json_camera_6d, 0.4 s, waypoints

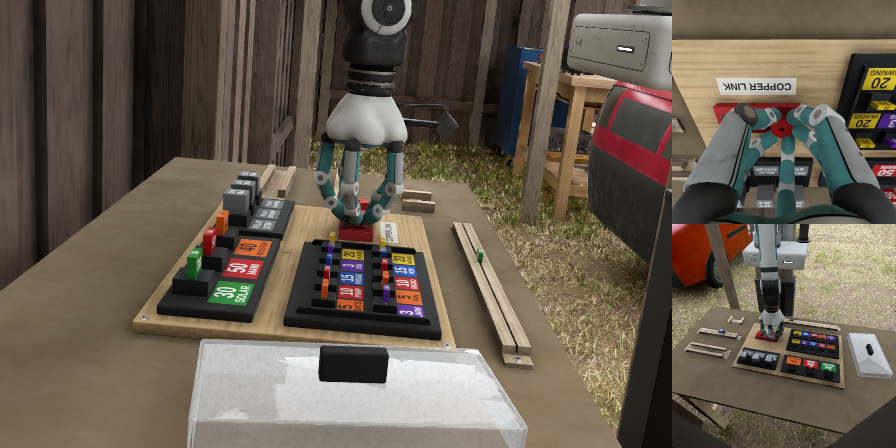R 29 -17 1009, -8 96 27, -83 8 -55, 22, tips 0 -20 147, 17 -5 146, 12 12 146, -6 18 145, -22 3 146. Base. Camera 1153, 8 -96 -26
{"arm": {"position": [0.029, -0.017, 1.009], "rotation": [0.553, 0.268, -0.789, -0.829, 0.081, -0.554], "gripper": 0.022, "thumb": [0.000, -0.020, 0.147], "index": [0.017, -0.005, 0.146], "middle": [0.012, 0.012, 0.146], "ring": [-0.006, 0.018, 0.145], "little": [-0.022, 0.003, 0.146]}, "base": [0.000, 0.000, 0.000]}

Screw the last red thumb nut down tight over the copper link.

{"arm": {"position": [0.029, -0.018, 1.011], "rotation": [0.542, 0.269, -0.796, -0.836, 0.078, -0.543], "gripper": 0.025, "thumb": [0.000, -0.023, 0.147], "index": [0.020, -0.005, 0.146], "middle": [0.012, 0.015, 0.146], "ring": [-0.009, 0.019, 0.146], "little": [-0.025, 0.001, 0.146]}, "base": [0.000, 0.000, 0.000]}
